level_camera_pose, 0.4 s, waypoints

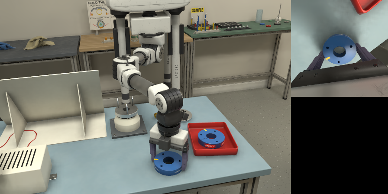R 53 570 662, -1 100 0, 90 1 -44, 95. Base. Camera 588, -2 45 89, 100 4 0
R513642415499600500590501456095 B500500500

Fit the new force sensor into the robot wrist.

R512619417500600501566501425082
